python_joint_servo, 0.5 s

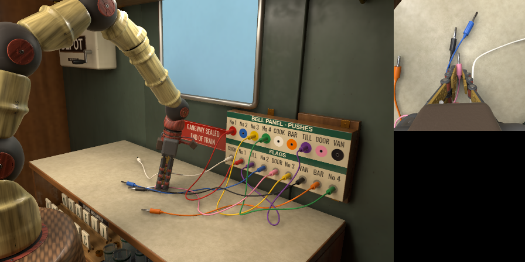R joints -25 18 34 89 11 48 -140, 497 260 23, -18 8 -98, 39 92 0, 14. Torso joints 190. Base. Camera 156 -710 486, 43 87 -25, 90 -44 1
arm.servo_j([-0.432, 0.311, 0.594, 1.545, 0.200, 0.832, -2.451])
arm.gripper.move(0.014)
torso.move(0.190)
base.move(0.000, 0.000, 0.000)

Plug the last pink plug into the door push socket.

arm.servo_j([-0.428, 0.281, 0.582, 1.558, 0.197, 0.858, -2.442])
arm.gripper.move(0.000)
